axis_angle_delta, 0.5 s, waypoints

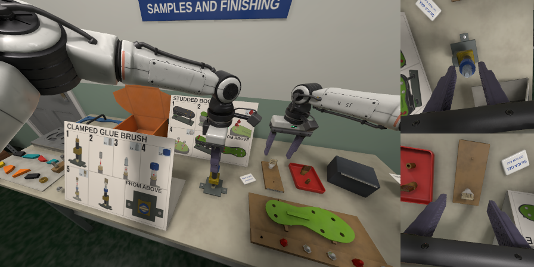R 600 -264 104, 0 0 -100, 13 99 0, 77. L 468 -3 156, 0 0 -100, -99 16 0, 42. Base. Camera 156 11 511, 80 10 -60, 13 -99 0

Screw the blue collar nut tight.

right position: 0.0 0.0 0.0
left position: 0.0 0.0 -1.7; rotation: 0.98 0.16 0.08 0.2; gripper: 4.6
base: 0.0 0.0 0.0
